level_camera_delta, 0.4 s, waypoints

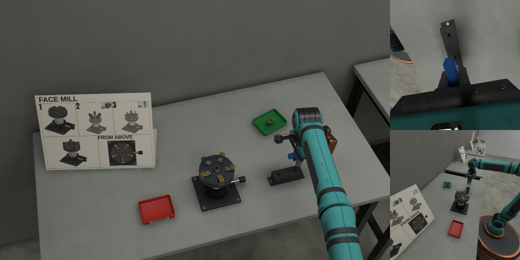R 348 1392 967, 1 100 -1, -26 2 97, 15. Camera 2374, -1 78 62, 100 2 0

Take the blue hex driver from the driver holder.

R500465500500500499485
